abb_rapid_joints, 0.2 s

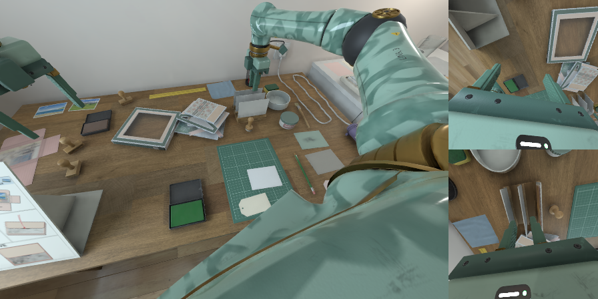R joints 112 57 -108 67 129 -101 -31, 575 -476 148, -1 -1 -100, -95 33 0, 28. L joints 134 20 -114 78 153 -102 -67, 564 112 294, 0 -1 -100, 50 -87 1, 89. Torso joints 235. Base. Head -35 55. Camera 170 -42 508, 47 -33 -82, -57 -82 0
T_ROB_R: MoveAbsJ [112.2,57.1,-107.8,67.3,129.3,-100.8,-31.0], vmax, fine, tool0;
T_ROB_R: g_MoveTo 28.4;
T_ROB_L: MoveAbsJ [133.9,19.7,-113.8,78.2,153.5,-102.5,-67.2], vmax, fine, tool0;
T_ROB_L: g_MoveTo 89.3;
Set_torso [235.1];
Set_base [0.0,0.0,0.0];
Set_head [-35.0,55.0];

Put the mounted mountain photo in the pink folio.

T_ROB_R: MoveAbsJ [112.9,57.5,-108.4,68.3,130.1,-101.2,-26.3], vmax, fine, tool0;
T_ROB_L: MoveAbsJ [134.0,19.7,-113.8,78.2,153.4,-102.4,-67.2], vmax, fine, tool0;
Set_base [0.0,-0.2,0.0];
Set_head [-34.9,55.0];
